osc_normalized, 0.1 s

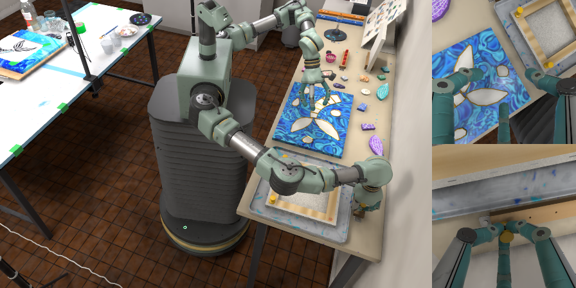R 638 -353 44, 13 11 -99, 78 61 17, 6, tips 0 -9 146, 11 5 146, -11 6 146. L 459 17 190, 22 -41 -89, -24 -90 36, 70, tips 0 43 147, 37 -22 147, -37 -22 147. Base. Camera 213 -1077 1074, -10 68 -73, 99 14 0

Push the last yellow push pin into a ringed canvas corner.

[-0.054, -0.027, 0.096, 0.002, 0.003, 0.015, 0.70, 0.000, 0.000, 0.000, 0.000, 0.000, 0.000, 0.000, 0.000, 0.000, 0.000, 0.000, 0.000, 0.000, 0.000, 0.000, 0.01, 0.000, 0.000, 0.000, 0.000, 0.000, 0.000, 0.000, 0.000, 0.000, 0.000, 0.000, 0.000]
